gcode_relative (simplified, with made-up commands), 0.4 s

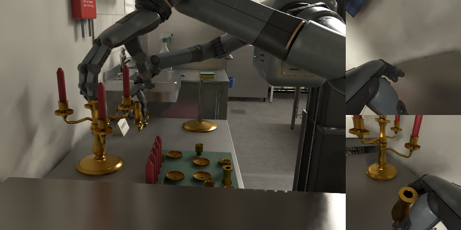R 566 -174 899, -27 35 -90, 80 60 -1, 36, tips 16 19 123, 26 72 125, 6 71 125, -14 43 56. L 462 489 1161, 0 0 -100, -82 -58 0, 96, tips 17 13 122, 29 -106 123, 6 -107 125, -18 -107 121. Base. Camera 321 1035 1280, 8 -95 -30, -100 -8 1

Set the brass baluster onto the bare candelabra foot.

T1 G91 G1 X-45.2 Y-28.3 Z59.0 A0.0 B0.2 C13.4 S20.5
